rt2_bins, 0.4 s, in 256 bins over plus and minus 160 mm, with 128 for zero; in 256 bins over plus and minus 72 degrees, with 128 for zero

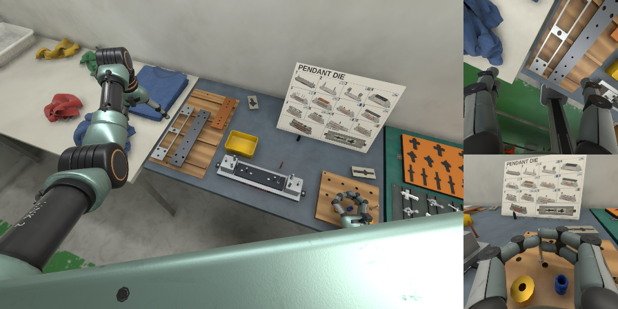R 317 -469 77, 97 -21 -9, -21 -98 0, 0, tips 0 -10 130, 12 7 131, -12 6 131. L 657 237 218, 0 0 -100, 0 -100 0, 126, tips 0 75 145, 12 -74 147, -12 -74 147. Base. Camera 120 -10 807, 50 -7 -87, -14 -99 0

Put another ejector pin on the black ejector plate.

0 163 183 159 128 127 181 255 128 128 128 128 128 128 128 128 128 128 128 128 128 128 128 0 128 128 128 128 128 128 128 128 128 128 128 128
